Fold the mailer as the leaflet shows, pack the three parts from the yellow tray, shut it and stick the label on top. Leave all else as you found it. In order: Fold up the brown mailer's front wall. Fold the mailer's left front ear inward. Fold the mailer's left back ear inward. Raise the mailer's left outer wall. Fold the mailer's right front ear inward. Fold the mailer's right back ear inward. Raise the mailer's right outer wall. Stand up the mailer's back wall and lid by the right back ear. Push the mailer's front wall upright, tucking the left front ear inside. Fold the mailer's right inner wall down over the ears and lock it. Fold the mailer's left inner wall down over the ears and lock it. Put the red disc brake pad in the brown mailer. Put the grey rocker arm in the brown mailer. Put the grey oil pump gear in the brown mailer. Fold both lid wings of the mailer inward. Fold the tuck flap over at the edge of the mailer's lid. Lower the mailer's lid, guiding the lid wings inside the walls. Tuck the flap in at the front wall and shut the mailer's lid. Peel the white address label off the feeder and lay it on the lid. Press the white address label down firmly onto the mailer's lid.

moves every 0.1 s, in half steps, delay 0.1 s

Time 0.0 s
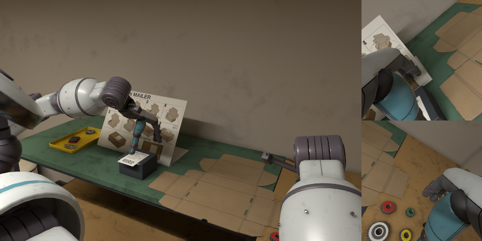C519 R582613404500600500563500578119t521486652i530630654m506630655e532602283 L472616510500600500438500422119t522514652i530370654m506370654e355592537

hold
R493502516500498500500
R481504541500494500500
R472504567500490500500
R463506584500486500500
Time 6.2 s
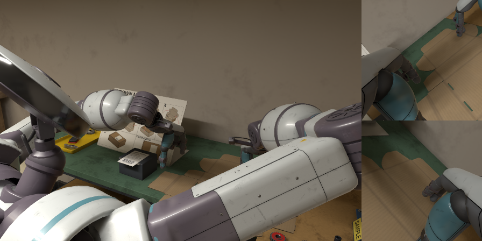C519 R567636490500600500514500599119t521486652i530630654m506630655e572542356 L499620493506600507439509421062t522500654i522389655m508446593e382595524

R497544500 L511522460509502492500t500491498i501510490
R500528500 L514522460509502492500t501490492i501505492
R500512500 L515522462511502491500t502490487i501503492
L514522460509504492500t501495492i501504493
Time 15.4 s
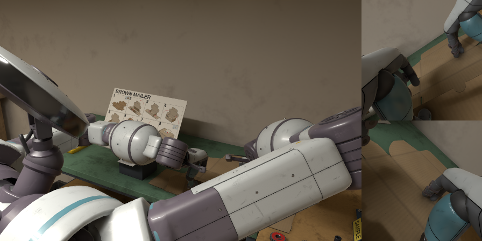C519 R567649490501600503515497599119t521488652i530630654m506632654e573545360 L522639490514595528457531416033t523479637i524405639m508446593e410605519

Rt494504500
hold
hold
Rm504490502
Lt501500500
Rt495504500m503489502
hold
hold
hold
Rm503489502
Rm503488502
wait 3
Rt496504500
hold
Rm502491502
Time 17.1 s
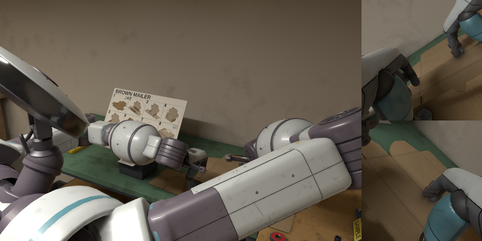C519 R567649490501600502514497599119t521488651i530630654m507629654e573545360 L522640490514595528456531416033t524479637i524405639m508446593e410605519

Rt495505500
Rt497505501m502492503
Rt498505501
hold
Rm501493502
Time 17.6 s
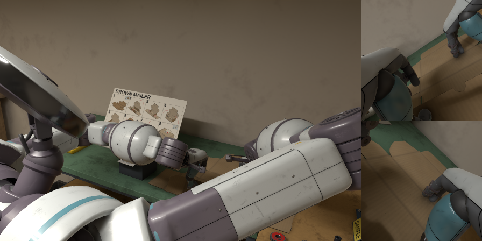C519 R567649490501600503514497599119t521488651i530630654m507628655e573545360 L522640490514595528456531416033t524479637i524405639m508446593e410605519

Rm501494502
R502538496 Lt500500499
Rm501494501
Rm501495501
hold
Lt500499501
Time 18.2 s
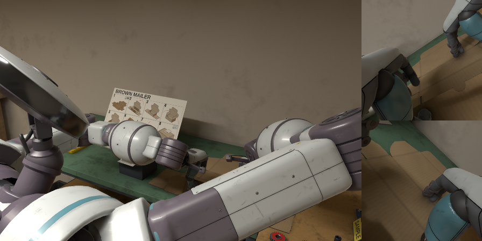C519 R567649490501600503514497599119t521488651i530630654m506629655e573545360 L522640490514595528456531416033t524479636i524405639m508446593e410605519

Rm501496502
hold
hold
Rm500496502
Rm500497502 Lt501500501
hold
Rm501497501
hold
Rm501498501
hold
hold
hold
Rm501499502
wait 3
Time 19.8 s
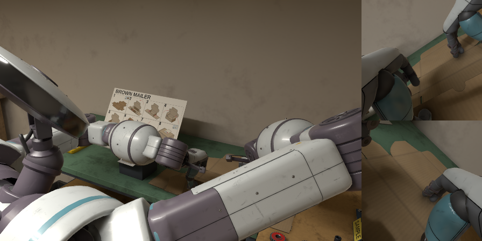C519 R567649490501600503513497599119t521489651i530630654m506629655e573545360 L522640490514595528456531416033t524479637i524405639m508446593e410605519

Rm500499501 Lt501500500
Rm500500501
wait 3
Lt500500499
Rm501501501
hold
Rm501501500 Lt500500501
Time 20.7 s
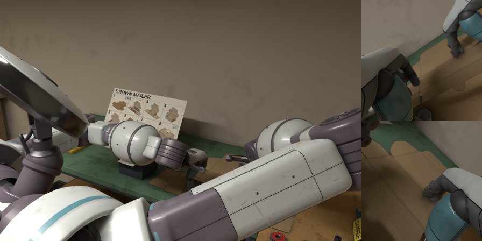C519 R566649490501600503513497599119t521489651i530630654m506629655e573545360 L522640489514595528456531416033t524479636i524405639m508446593e410605519

hold
Lt500499501
Rm501501501
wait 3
Rm501501502 Lt499499500
hold
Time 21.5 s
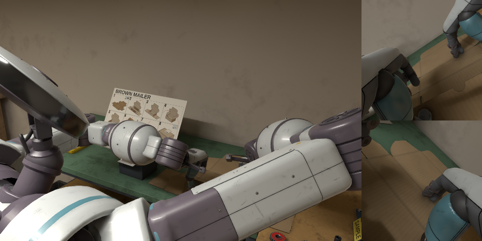C519 R566649490501600502514498599119t521489651i530630654m506630654e573545360 L522640489514595528456531416033t523479637i524405639m508446593e410605519

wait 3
Rm500502501
hold
R503536497 L498502501500502500500
R503532497e510522500 L488492494500508500500e482488507
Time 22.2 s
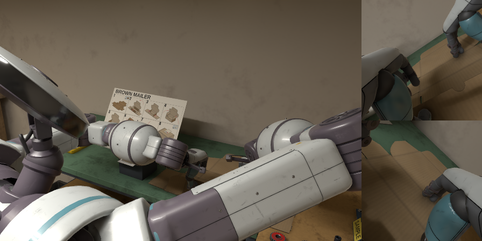C519 R566649490501600502513497599119t521489651i530630654m506630655e573545360 L522640489514595528456531416033t523479637i524405639m508446593e410605519

R506528498e512530496 L477490485498514501500e465486510
R512528498e515534496 L469500474498518501500e462494510
R517528499497500503500t498503500e512530498 L469508468500518500500e465502508
R523528500497502503500e508524501 L475512472500516500500e467506506
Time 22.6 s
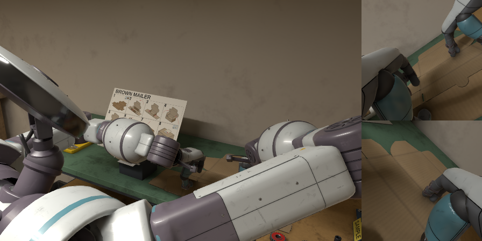C519 R567649490501600503513497599119t522489652i530630654m507630655e575548358 L517638485516595526449531420033t523478637i524405639m508446593e404603520

R528528500496502501500m498502500e507518505 L485510481498512501500e477504503
R533528499496502501500 Lt501500500e487504503
R534528498496504501500m497499500
R534528498t495504501
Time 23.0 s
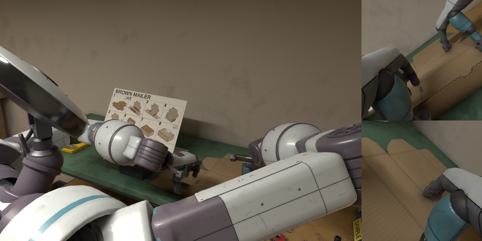C519 R570649490501600502514498599119t523489651i530630654m508634654e576551358 L513639481519595525442531424032t523478637i524405639m508446593e400604521

R534528498498504501500m496496501
R534528498m496495502
R530528496 L504504502500500500500
R526528497497502500500m497494502
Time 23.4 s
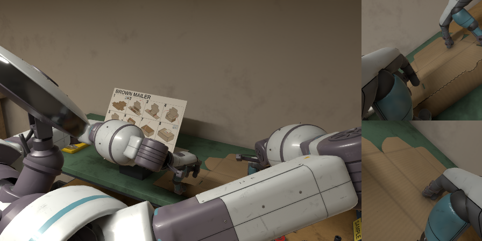C519 R576649490500600502516498599119t522488651i530630654m507634654e576552357 L513639481519595525442531424032t523478637i524405639m508446593e400604521

R522528498m497493502
R515528496
R512528496496502501500m497493502
R509528495m497492502
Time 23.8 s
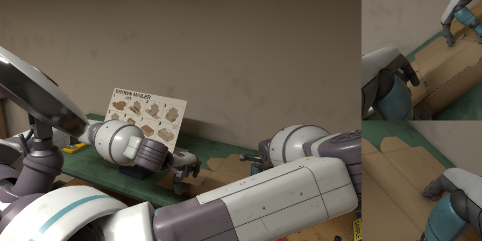C519 R578649490501600502517498599119t522488651i530630654m506633654e576553357 L513639481519595525443531424032t523478637i524405639m508446593e400604521

hold
Rm497491502
hold
Rm497490502 L507506502
L508506504
Rm497489502
hold
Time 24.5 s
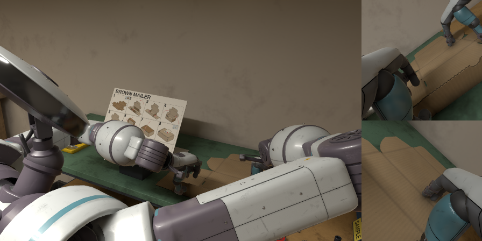C519 R579649491501600502517498599119t521488651i530630654m506633654e576553357 L513640481519595525443531424032t523478637i524405639m508446593e400605521

Rm498490502
hold
Rm499491502
Rm500492502
Rm500493502
Rm500495502
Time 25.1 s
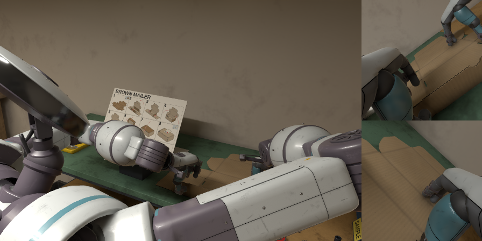C519 R579649490501600503518497598119t521488651i530630654m505627655e576552357 L514640481519595525442531424032t523478637i524405639m508446593e400605521

hold
Rm500496501
hold
Rt497504500m500497501
hold
Rm501498502
Rt497504501
hold
Rm500499501
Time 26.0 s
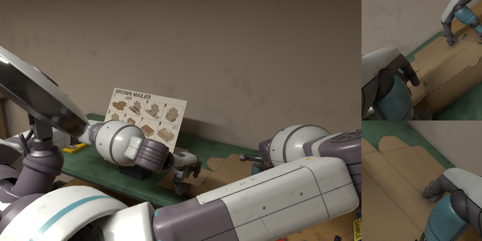C519 R579648490501600503518497598119t522489651i530630654m506628655e576552357 L514640481519595525442531424032t523478637i524405639m508446593e400605521

hold
Rm500500501
Rt497504500m500500501
Rm500501501
hold
hold
Rm500501501
hold
Rm500502500
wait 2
Rm500503501
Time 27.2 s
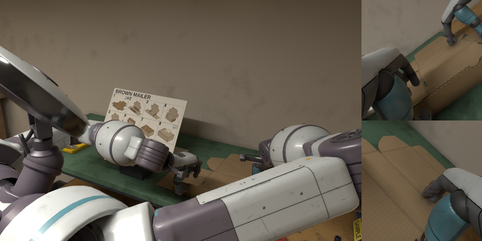C519 R579649490501600502518498598119t522489651i530630654m506629654e576552357 L514640481519595525442531424032t523478637i524405639m508446593e400605521

hold
hold
hold
Rm500504500
hold
hold
hold
Rm499504500
Rm499505500
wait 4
Rm500506501
hold
hold
Rm500506500
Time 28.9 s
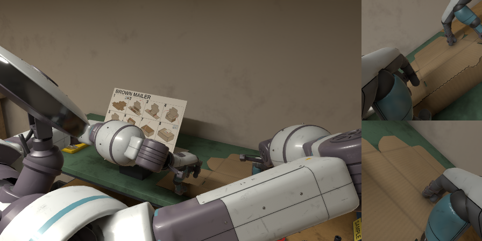C519 R579648490501600503518497598119t521490651i530630654m506629655e576552357 L514640481519595525442531424032t523478637i524405639m508446593e400605521

hold
Rm500507499
hold
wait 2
Rm499503500
